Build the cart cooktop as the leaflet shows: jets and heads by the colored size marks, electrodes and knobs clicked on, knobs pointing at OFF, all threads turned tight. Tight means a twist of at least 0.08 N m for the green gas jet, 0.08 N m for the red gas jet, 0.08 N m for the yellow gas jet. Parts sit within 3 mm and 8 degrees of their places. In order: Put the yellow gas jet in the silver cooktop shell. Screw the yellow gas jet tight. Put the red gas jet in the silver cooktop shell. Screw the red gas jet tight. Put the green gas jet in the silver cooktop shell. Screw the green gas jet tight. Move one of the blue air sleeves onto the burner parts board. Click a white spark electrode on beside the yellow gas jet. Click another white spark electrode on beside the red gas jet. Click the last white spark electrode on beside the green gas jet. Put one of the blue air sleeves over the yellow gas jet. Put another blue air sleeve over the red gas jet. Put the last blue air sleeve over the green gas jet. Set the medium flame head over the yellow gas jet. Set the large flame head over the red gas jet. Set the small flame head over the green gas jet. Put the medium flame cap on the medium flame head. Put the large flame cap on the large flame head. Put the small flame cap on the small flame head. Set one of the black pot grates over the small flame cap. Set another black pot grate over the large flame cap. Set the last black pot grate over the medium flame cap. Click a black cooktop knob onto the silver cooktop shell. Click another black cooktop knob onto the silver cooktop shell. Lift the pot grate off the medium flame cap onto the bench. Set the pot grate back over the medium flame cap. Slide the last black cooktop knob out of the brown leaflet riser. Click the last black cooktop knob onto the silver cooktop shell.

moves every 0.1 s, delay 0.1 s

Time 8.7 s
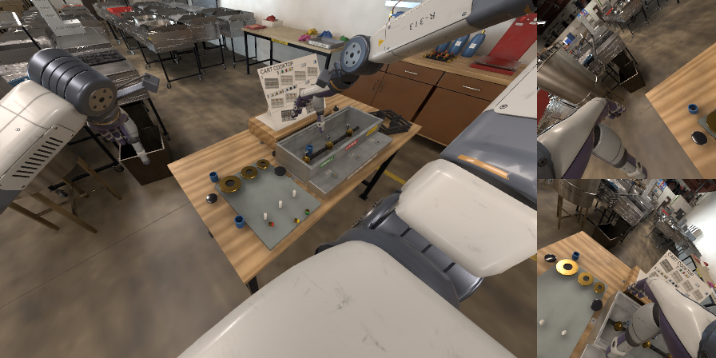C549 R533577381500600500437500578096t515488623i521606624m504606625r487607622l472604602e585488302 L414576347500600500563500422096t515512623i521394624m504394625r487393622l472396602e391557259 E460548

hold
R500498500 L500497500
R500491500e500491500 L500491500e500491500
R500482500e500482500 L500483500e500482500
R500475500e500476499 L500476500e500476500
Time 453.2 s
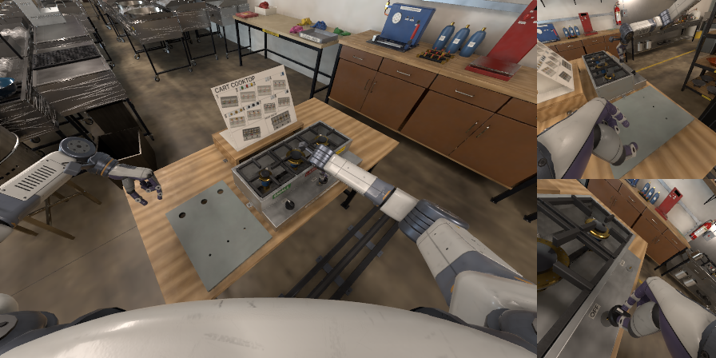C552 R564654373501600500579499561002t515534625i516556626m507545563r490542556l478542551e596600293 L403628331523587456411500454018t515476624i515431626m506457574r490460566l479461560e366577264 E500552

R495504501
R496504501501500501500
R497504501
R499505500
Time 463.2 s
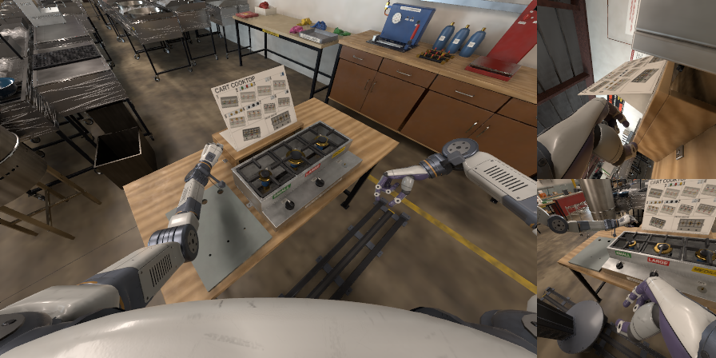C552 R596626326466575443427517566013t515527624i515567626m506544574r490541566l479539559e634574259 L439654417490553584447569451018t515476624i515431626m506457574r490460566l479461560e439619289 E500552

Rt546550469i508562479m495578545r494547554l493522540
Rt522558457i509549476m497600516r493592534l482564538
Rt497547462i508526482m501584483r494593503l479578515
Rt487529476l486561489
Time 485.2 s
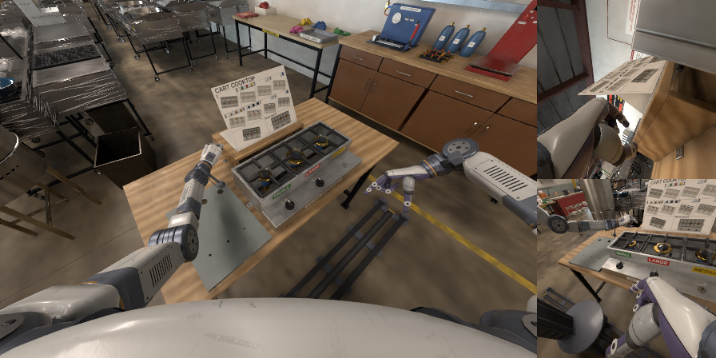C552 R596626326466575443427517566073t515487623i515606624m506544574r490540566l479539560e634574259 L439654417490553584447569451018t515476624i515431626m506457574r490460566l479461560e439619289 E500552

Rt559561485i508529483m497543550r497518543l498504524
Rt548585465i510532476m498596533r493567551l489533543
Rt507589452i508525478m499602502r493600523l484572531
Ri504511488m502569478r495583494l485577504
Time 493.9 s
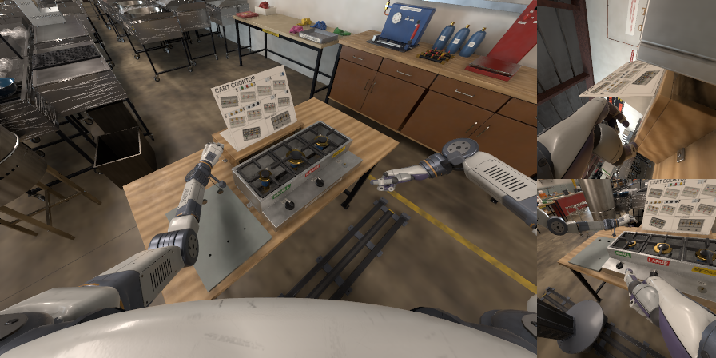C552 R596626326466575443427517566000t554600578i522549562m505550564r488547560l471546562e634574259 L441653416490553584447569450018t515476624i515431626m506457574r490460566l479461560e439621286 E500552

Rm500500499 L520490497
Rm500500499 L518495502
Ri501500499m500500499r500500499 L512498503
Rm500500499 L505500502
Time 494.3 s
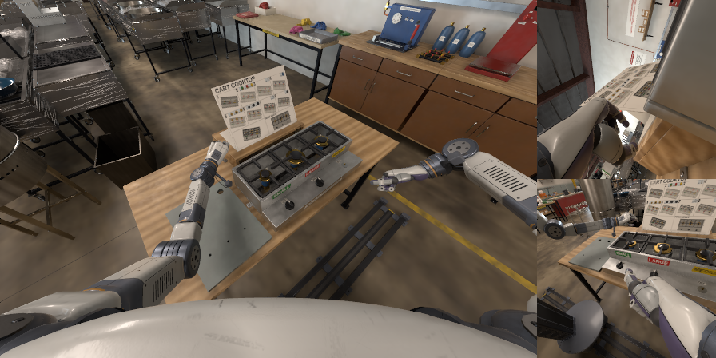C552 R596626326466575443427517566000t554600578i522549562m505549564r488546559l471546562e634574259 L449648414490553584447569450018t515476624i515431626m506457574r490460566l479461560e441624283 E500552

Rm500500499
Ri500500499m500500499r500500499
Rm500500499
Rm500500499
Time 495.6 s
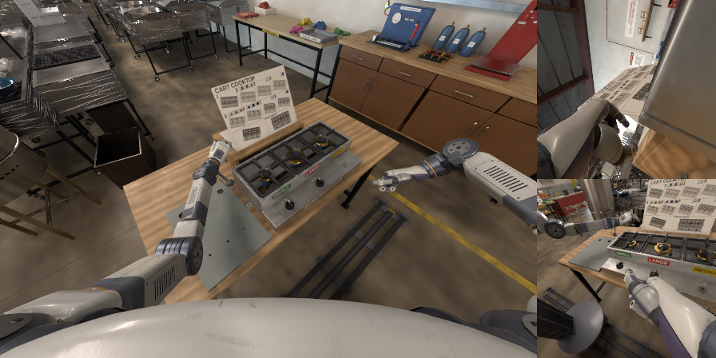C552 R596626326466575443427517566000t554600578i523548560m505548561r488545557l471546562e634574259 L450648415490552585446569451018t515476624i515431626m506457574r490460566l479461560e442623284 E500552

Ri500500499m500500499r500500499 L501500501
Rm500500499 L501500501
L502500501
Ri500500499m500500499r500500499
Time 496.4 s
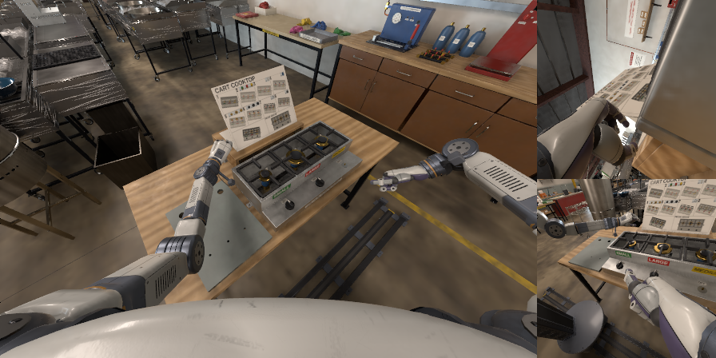C552 R596626326466575443427517566000t554600578i523547558m505547560r488544556l471546562e634574259 L452648416490552585446569451018t515476624i515431626m506457574r490460566l479461560e443622284 E500552

L501500501
Ri500500499m500500499r500500499
hold
Rm500500499 L501500501
Ri500500499r500500499
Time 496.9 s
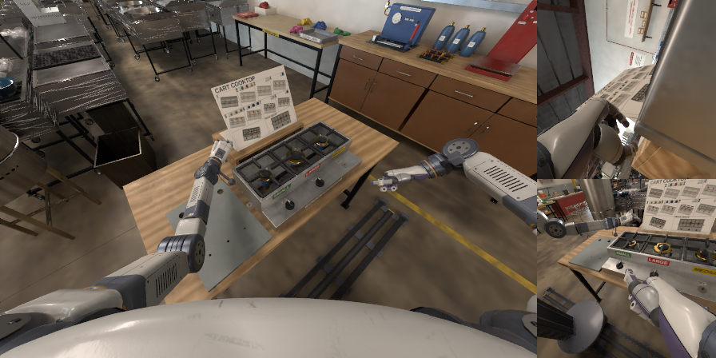C552 R596626326466575443427517566000t554600578i523546557m505546559r488544555l471546562e634574259 L452648416490552585446569451018t515476624i515431626m506457574r490460566l479461560e444622285 E500552

Rm500500499
L500500500
Ri500500499m500500499r500500499 L501500501
hold
Rm500500499 L501500501
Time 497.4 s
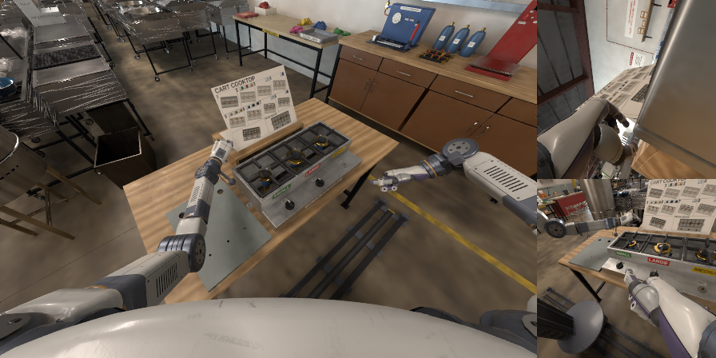C552 R596626326466575443427517566000t554600578i523546557m505546558r488544554l471546562e634574259 L452648416490552585446569451018t515476624i515431626m506457574r490460566l479461560e444622285 E500552

hold
Rm500500499r500500499 L501500501
hold
L501500501
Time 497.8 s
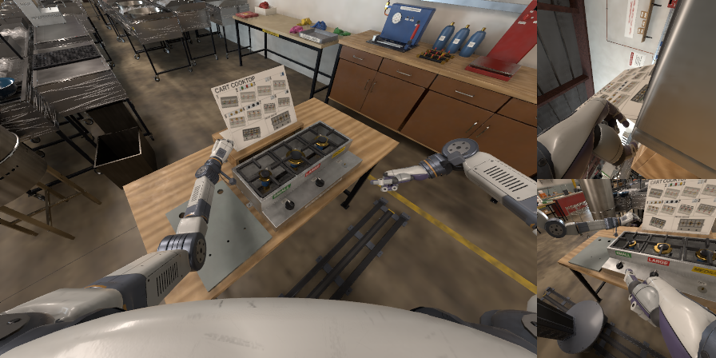C552 R596626326466575443427517566000t554600578i523546556m505546557r488543553l471546562e634574259 L453648417490552585446569451018t515476624i515431626m506457574r490460566l479461560e445621286 E500552

Rm500500499 L501500500
Rr500500499 L501500500
hold
Rm500500499
hold
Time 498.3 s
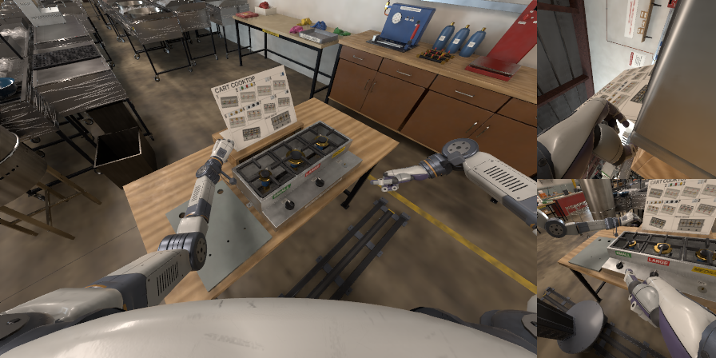C552 R596626326466575443427517566000t554600578i523546556m505545557r488543552l471546562e634574259 L453648417490552585446569451018t515476624i515431626m506457574r490460566l479461560e445621286 E500552

Rr500500499 L500495500
Rm500500499 L500489500e491503497
L499486501e488502497
L498486501e487501498
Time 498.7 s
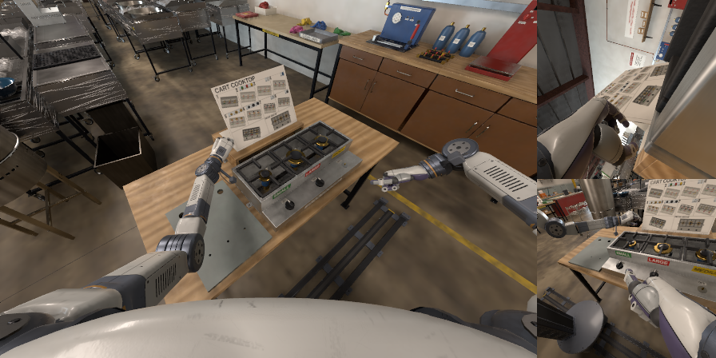C552 R596626326466575443427517566000t554600578i523546556m505545556r488543552l471546562e634574259 L453646417490552585446569451018t515476624i515431626m506457574r490460566l479461560e443622285 E500552

Rm500501499r500500499 L500488502e491499500
L502491503e494499502
L502494503501500500500e498499502
hold
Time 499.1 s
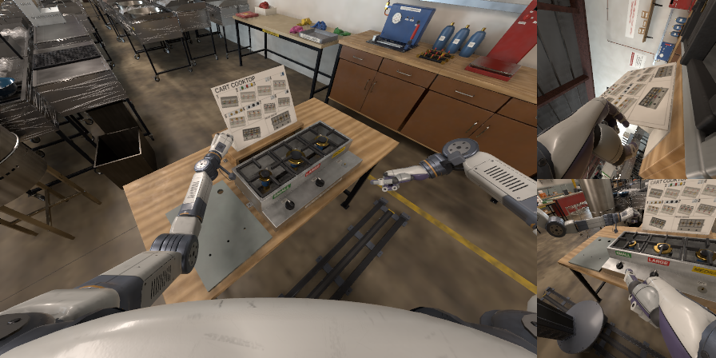C552 R596626326466575443427517566000t554600578i523546556m505545555r488542551l471546562e634574259 L453641418490552585446569451018t515476624i515431626m506457574r490460566l479461560e440621285 E500552

Rm500501499r500500499 L500500500
hold
hold
L501501500
Rm500501499r500501499 L502501501499499499500
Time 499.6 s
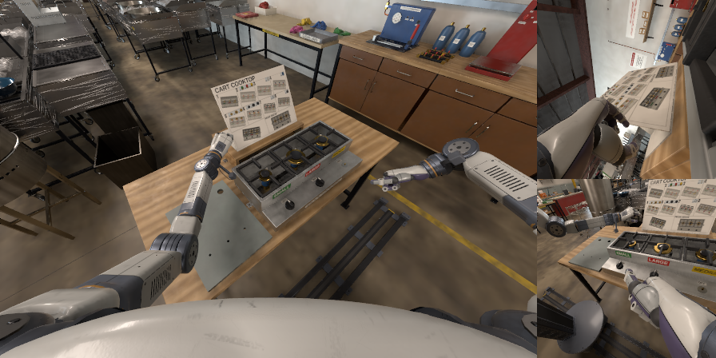C552 R596626326466575443427517566000t554600578i523546556m505545555r488542550l471546562e634574259 L453640418490552585446569451018t515476624i515431626m506457574r490460566l479461560e439621286 E500552

hold
L501500501
hold
Rm500501499 L501500501
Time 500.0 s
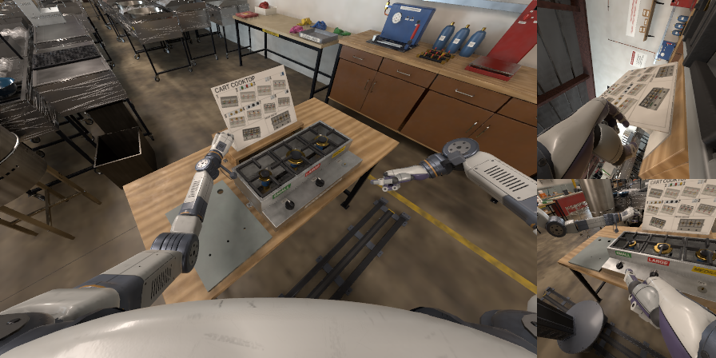C552 R596626326466575443427517566000t554600578i523546556m505545555r488542549l471546562e634574259 L454641419490553584447569450018t515476624i515431626m506457574r490460566l479461560e440621286 E500552

L501500501
hold
L501500501
Rm500501499
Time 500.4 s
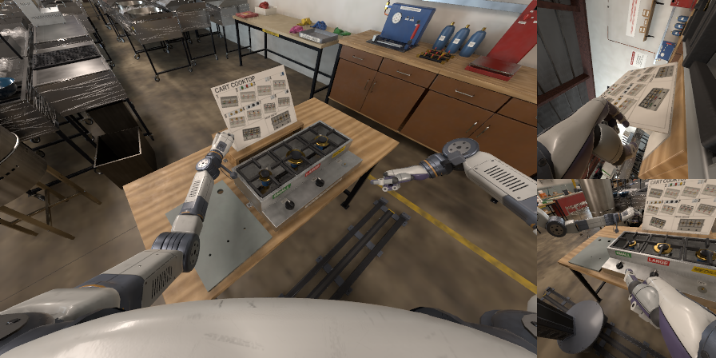C552 R596626326466575443427517566000t554600578i523546556m505545554r488542549l471546562e634574259 L454641419490553584447569450018t515476624i515431626m506457574r490460566l479461560e440621286 E500552

L501500501
hold
Rm500501499 L501499501
L501499501
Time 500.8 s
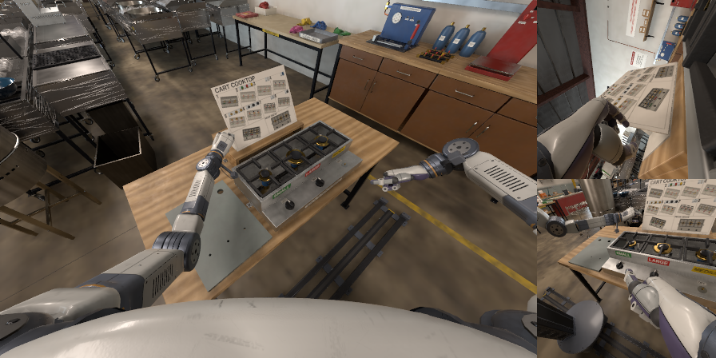C552 R596626326466575443427517566000t554600578i523546556m505545554r488542549l471546562e634574259 L455641419490553584447569450018t515476624i515431626m506457574r490460566l479461560e441621287 E500552

L502500501
hold
Rm500501499
L501500501
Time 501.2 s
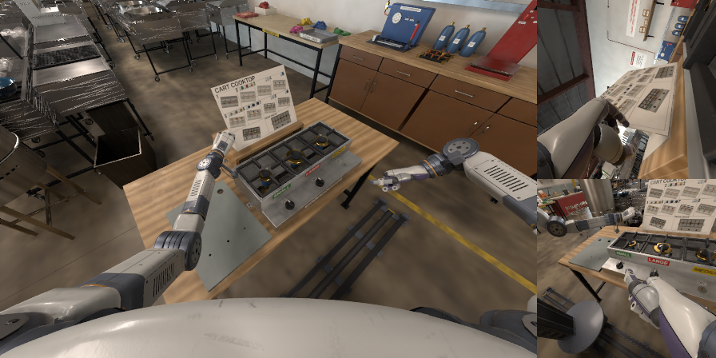C552 R596626326466575443427517566000t554600578i523546556m505544554r488542549l471546562e634574259 L455641420490553584447569450018t515476624i515431626m506457574r490460566l479461560e441621287 E500552

hold
L501500501
hold
L501500501
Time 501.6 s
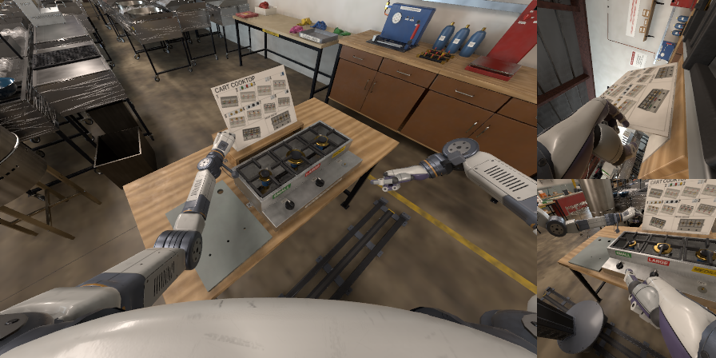C552 R596626326466575443427517566000t554600578i523546556m505544553r488542549l471546562e634574259 L456641420490553584447569450018t515476624i515431626m506457574r490460566l479461560e442620287 E500552

hold
L501500501
hold
L501500501
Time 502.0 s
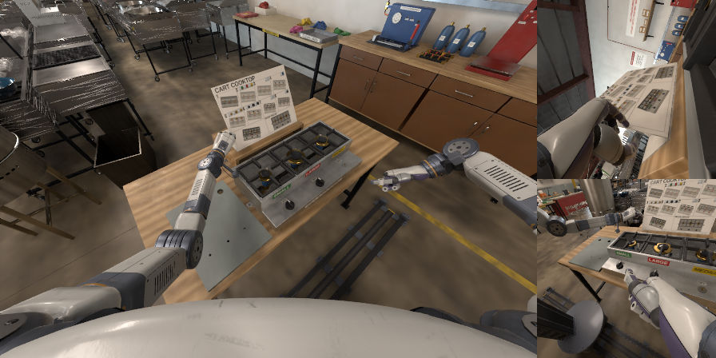C552 R596626326466575443427517566000t554600578i523546556m505544553r488542549l471546562e634574259 L456641420490553584447569450018t515476624i515431626m506457574r490460566l479461560e442620288 E500552

hold
L501500501
L501500500
hold
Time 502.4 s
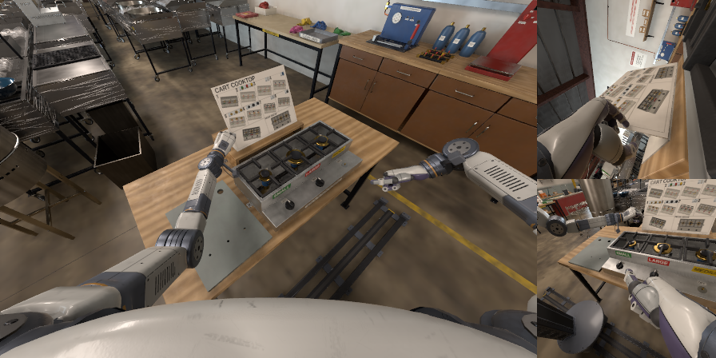C552 R596626326466575443427517566000t554600578i523546556m505544553r488542549l471546562e634574259 L456641420490553584447569450018t515476624i515431626m506457574r490460566l479461560e443620288 E500552

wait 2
L499500501
L499500502
L499500503
L498500503
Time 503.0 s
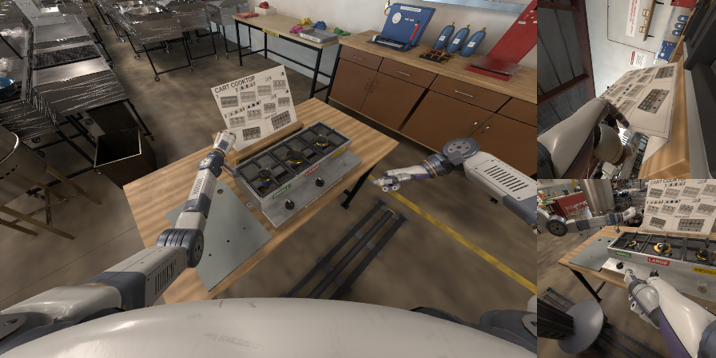C552 R596626326466575443427517566000t554600578i523546556m505544553r488542549l471546562e634574259 L456641421489553584447569450018t515476624i515431626m506457574r490460566l479461560e443620288 E500552

hold
L498499502
hold
L499500501
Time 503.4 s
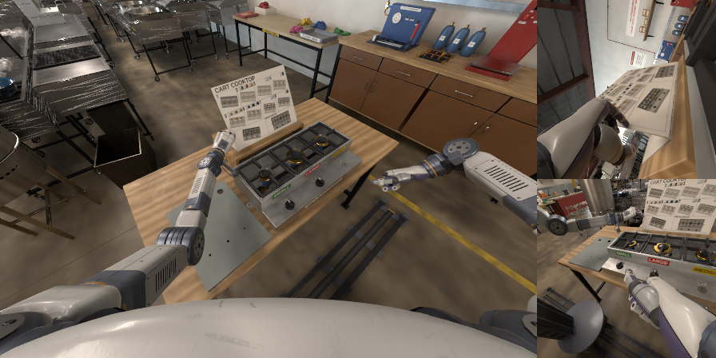C552 R596626326466575443427517566000t554600578i523546556m505544553r488542549l471546562e634574259 L455641422490553584447569450018t515476624i515431626m506457574r490460566l479461560e443619289 E500552

hold
L499501501
hold
L499501502i500501500
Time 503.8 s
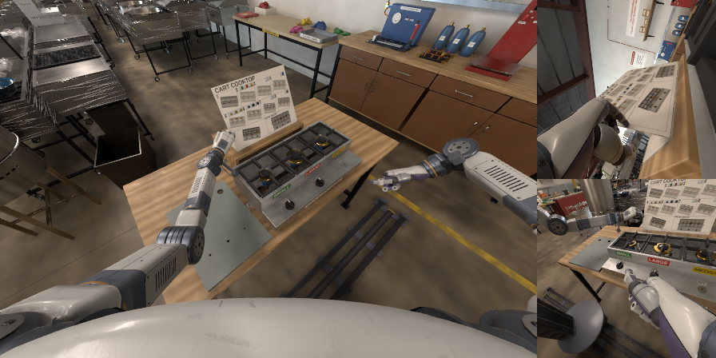C552 R596626326466575443427517566000t554600578i523546556m505544553r488542549l471546562e634574259 L455641422490553584447569451018t515476624i515430626m506457574r490460566l479461560e443619290 E500552

hold
L499500501
L499500501
hold
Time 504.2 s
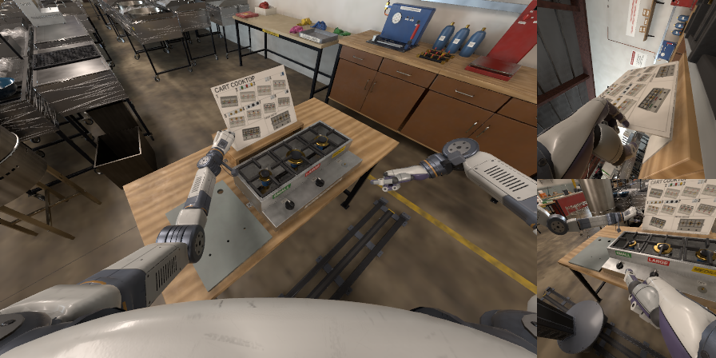C552 R596626326466575443427517566000t554600578i523546556m505544553r488542549l471546562e634574259 L455641422490553584447569450018t515476624i515430626m506457574r490460566l479461560e444618290 E500552

L499500502
Li500501499
L499500502
hold
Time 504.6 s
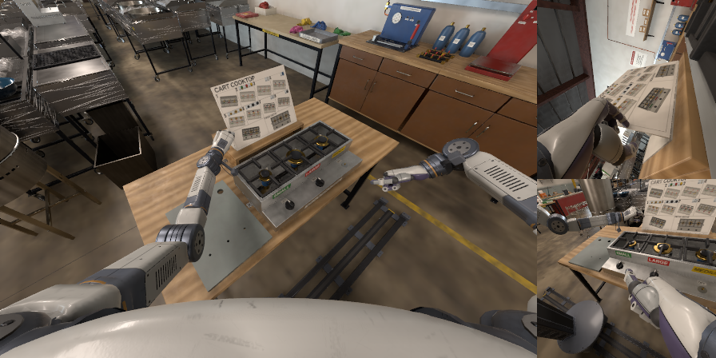C552 R596626326466575443427517566000t554600578i523546556m505544553r488542549l471546562e634574259 L455641423490553584447569450017t515476624i515431626m506457574r490460566l479461560e444618291 E500552

L499500501
L499501501
L498501501
hold
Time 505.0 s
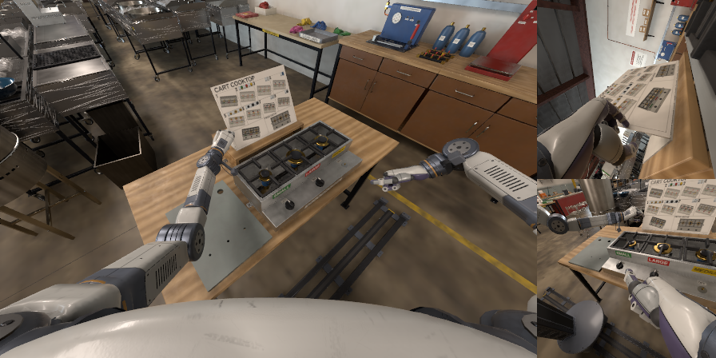C552 R596626326466575443427517566000t554600578i523546556m505544553r488542549l471546562e634574259 L454641423490553584447569451017t515476624i515431625m506457574r490460566l479461560e444617291 E500552

L498500502i500500501
hold
L499500502
hold
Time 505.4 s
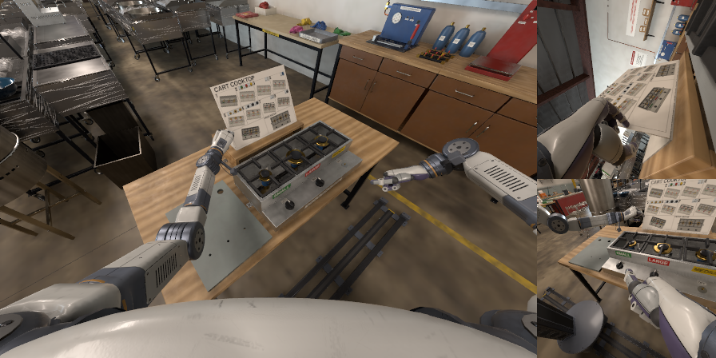C552 R596626326466575443427517566000t554600578i523546556m505544553r488542549l471546562e634574259 L454641424490553584447569450017t515476624i515431625m506457574r490460566l479461560e444617292 E500552

hold
L499501501
hold
L499500502
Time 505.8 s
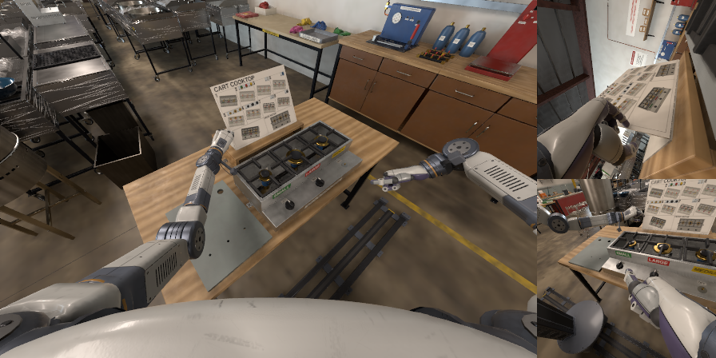C552 R596626326466575443427517566000t554600578i523546556m505544553r488542549l471546562e634574259 L453641424490553584447569451018t515476624i515430626m506457574r490460566l479461560e444617292 E500552

hold
L499501502i499501499
L499501501
hold
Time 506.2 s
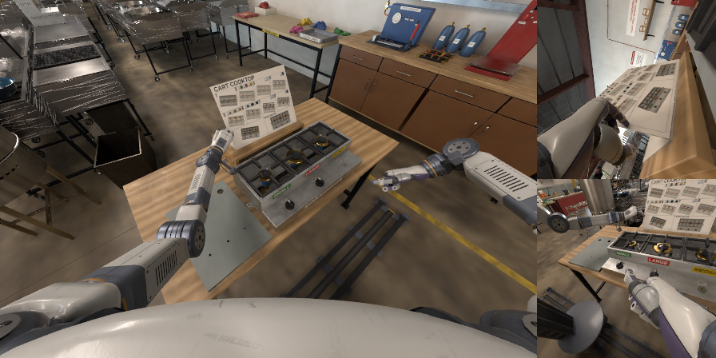C552 R596626326466575443427517566000t554600578i523546556m505544553r488542549l471546562e634574259 L453641425490553584447569450018t515476624i515430625m506457574r490460566l479461560e444616293 E500552

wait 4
L499500500
hold
hold
Li500500501
hold
L500498498
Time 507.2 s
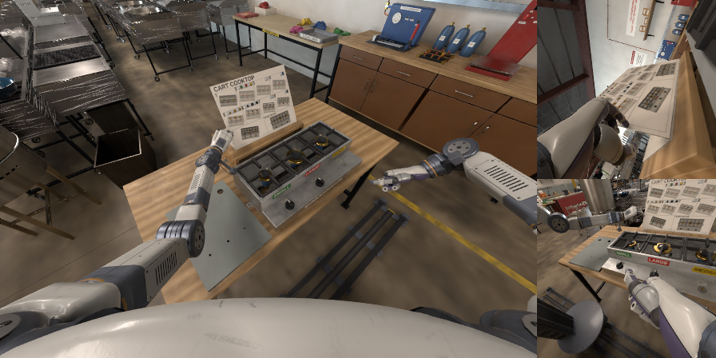C552 R596626326466575443427517566000t554600578i523546556m505544553r488542549l471546562e634574259 L453641425490553584447569450017t515476624i515431625m506457574r490460566l479461560e444616293 E500552

L501493491
L503488483501502501500t500496500i500506499
L505485479503506502500
L507485479504511504500t500496500e470507483
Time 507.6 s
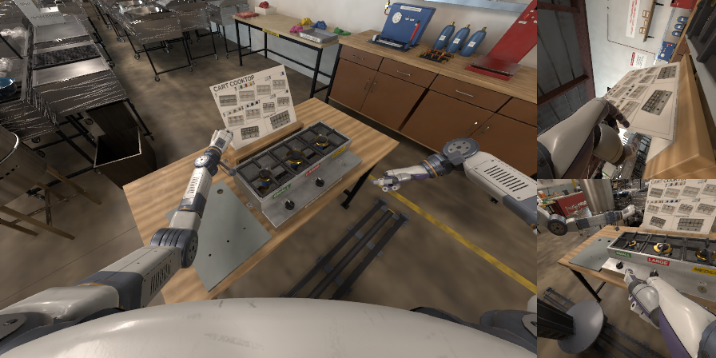C552 R596626326466575443427517566000t554600578i523546556m505544553r488542549l471546562e634574259 L454637420490552585446569452015t515475624i515433626m506457574r490460566l479461560e439619288 E500552

L508487481505515506500i500503500e475504488
L507489483506516507500t501491498i501510498m500499499r500500498l500499498e482502492
L507490485507517507500t500498500i500502500m500499501r499500500l500499500e487501495
L507489485507517506500i500498500
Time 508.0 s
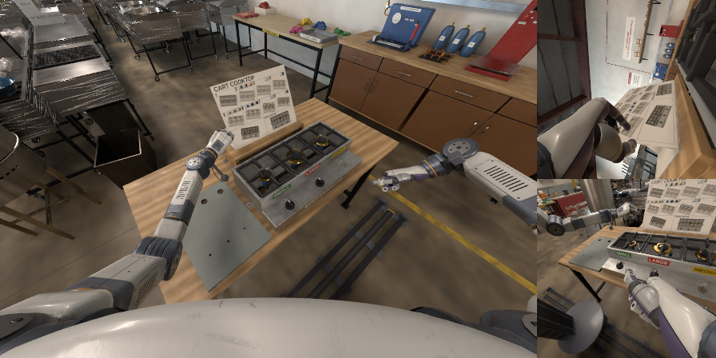C552 R596626326466575443427517566000t554600578i523546556m505544553r488542549l471546562e634574259 L457632412504545589432567470005t515468623i516440625m506457573r490460565l479461559e429622283 E500552

L507489485506518506500t500503501r500500501l500500501
L507489485506518507500
L507489485507517507500
L507489485507517507500
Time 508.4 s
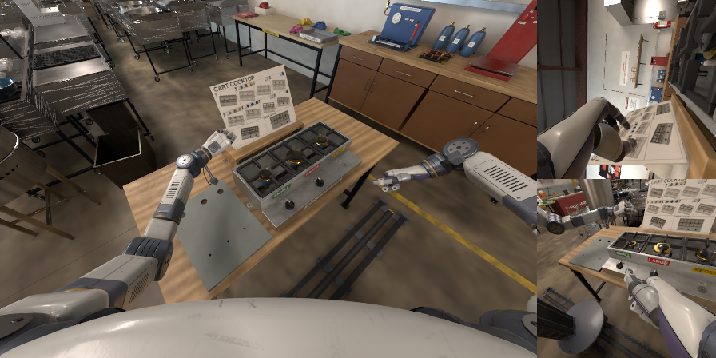C552 R596626326466575443427517566000t554600578i523546556m505544553r488542549l471546562e634574259 L460628407520538590422562491009t515470624i516437625m506456575r490460566l478461560e423621282 E500552

L507488486506517507500
L506489487506517507500
L506490488506515506500
L504493490504512504500
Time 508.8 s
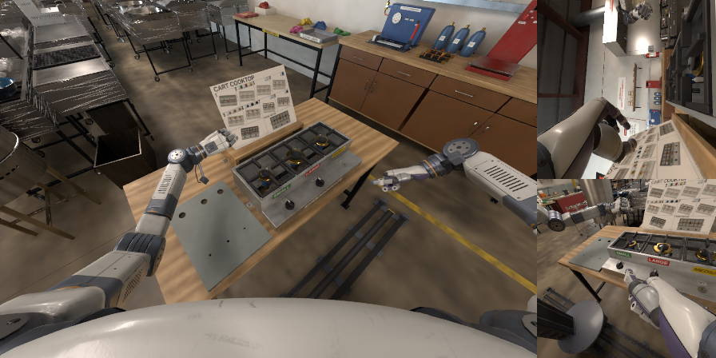C552 R596626326466575443427517566000t554600578i523546556m505544553r488542549l471546562e634574259 L464623400538533587417554516009t515470624i516436625m506456575r490460566l478461560e419618284 E500552

L503496495
hold
L501500500500500500500
L500500500
Rt501499500i500498500m500500499
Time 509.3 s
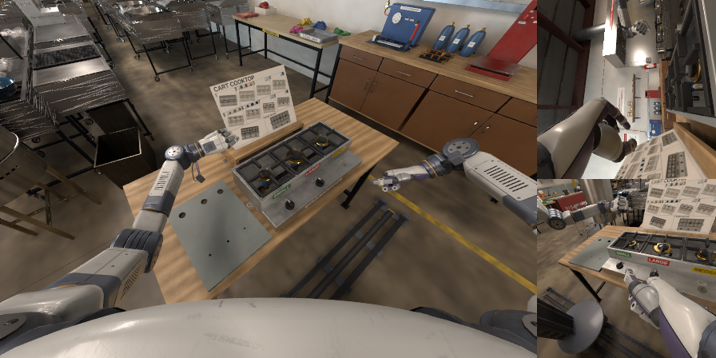C552 R596626326466575443427517566000t554600578i523546556m505544553r488542549l471546562e634574259 L466621398546531583418550527009t515470624i516436625m506456575r490460566l478461560e417617286 E500552

Rt513488508i499488515m500496506r500498501
Rt518460527i498494546m500495535r501491517l502497509
Rt500427543i498527567m499527567r501503554l504504531
Rt458406538i499569553m499563564r500544571l503529544
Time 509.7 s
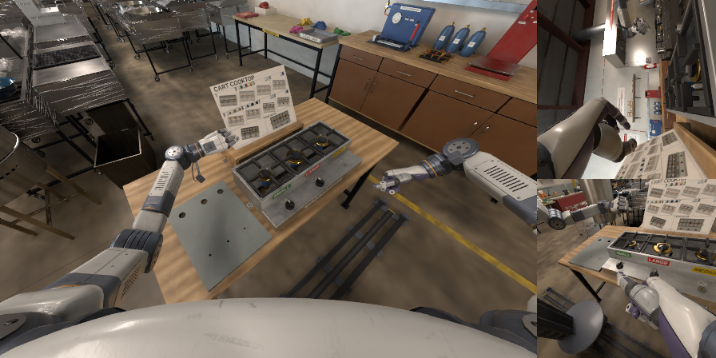C552 R596626326466575443427517566000t565588587i522533572m505538562r488538552l471545564e634574259 L465621398546531583418550527009t515470624i516436625m506456575r490460566l478461560e417617286 E500552

Rt444424521i500563525m499567538r498572554l501554532
Rt457455504i501535502r499557522l500550511
Rt483482497i500514497m500516499l499532494
Rt494493498m500505499r500512498
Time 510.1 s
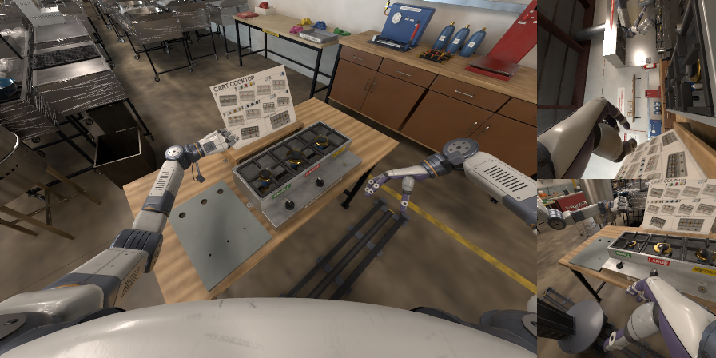C552 R596626326466575443427517566095t519492624i521600626m504603626r488597624l472595607e634574259 L465621398546531583418550527009t515470624i516436625m506456575r490460566l478461560e417617286 E500552

R498501503500502499500l500506497
R493505510499504496500
R487509518498508492500l499504498
R482511526499511489500
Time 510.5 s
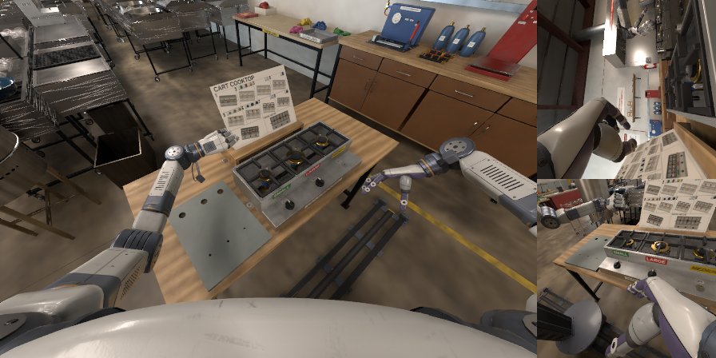C552 R594627328467576444430520569096t515488623i521604625m504606625r488606622l472603603e634574260 L465621398546531583417550527009t515470624i516436625m506456575r490460566l478461560e417617286 E500552

R479510531500514488500
R480509533501516489500
R482506533502518491500e494501513
R484504531503518493500
